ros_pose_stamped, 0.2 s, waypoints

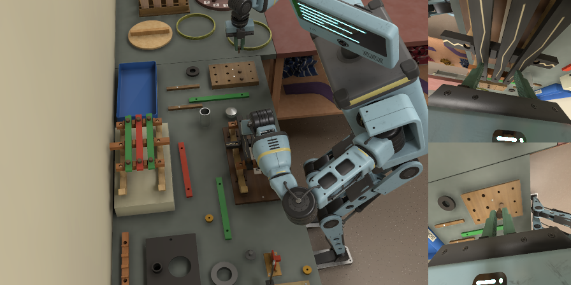R 397 -443 130, -1 0 -100, -100 0 1, 13. L 406 -5 101, 0 -52 -86, 100 0 0, 66. Base. Camera 660 1141 1459, -6 -63 -77, -99 11 -2
right_pose: {position: {x: 0.3967, y: -0.4428, z: 0.1303}, orientation: {x: 0.707, y: -0.708, z: -0.004, w: 0.002}}
right_gripper: {position: 0.0133}
left_pose: {position: {x: 0.4064, y: -0.0049, z: 0.1006}, orientation: {x: 0.680, y: 0.682, z: -0.189, w: 0.190}}
left_gripper: {position: 0.0659}
base: {forward: 0.0000, left: 0.0000, turn_left: 0.000}

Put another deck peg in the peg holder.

right_pose: {position: {x: 0.3957, y: -0.4621, z: 0.0853}, orientation: {x: 0.707, y: -0.708, z: -0.002, w: 0.004}}
right_gripper: {position: 0.0003}
left_pose: {position: {x: 0.4061, y: -0.0045, z: 0.0858}, orientation: {x: 0.682, y: 0.684, z: -0.184, w: 0.182}}
left_gripper: {position: 0.0661}
